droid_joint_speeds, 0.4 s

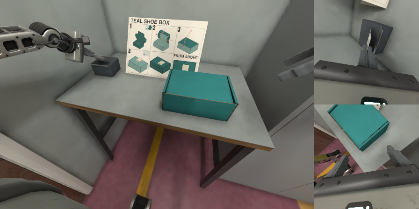R joints 82 54 -52 92 -78 90 -25, 504 -224 1056, 25 52 -82, 90 -44 0, 100. L joints 114 74 -120 82 -97 33 -72, 593 508 969, 79 6 -61, -61 -4 -79, 0. Torso joints 340. Base. Head 17 45. Camera 117 24 1215, 68 21 -71, 29 -96 0

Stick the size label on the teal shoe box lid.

[0.00, 0.00, 0.00, 0.00, 0.00, 0.00, 0.00, 0.09, 0.15, -0.04, 0.15, 0.72, -0.70, 0.48, 0.98, 1.00, 0.000, 0.000, 0.000, 0.000, 0.00, 0.00]
